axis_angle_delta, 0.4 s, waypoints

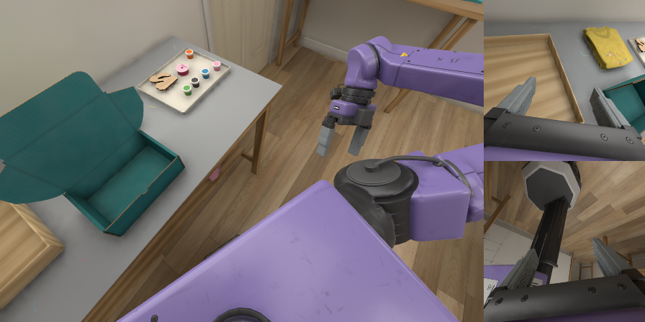R 192 -393 113, -44 41 -80, -37 -89 -26, 94. L 445 418 176, 70 -20 -68, -13 -98 16, 94. Base. Camera 108 -36 552, 39 -26 -88, -55 -84 0

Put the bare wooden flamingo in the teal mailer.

right position: -0.2 0.0 0.1; rotation: -0.01 -0.99 -0.12 0.2
left position: -0.3 0.0 0.1; rotation: -0.03 -1.00 0.05 0.2
base: 2.7 0.0 0.3
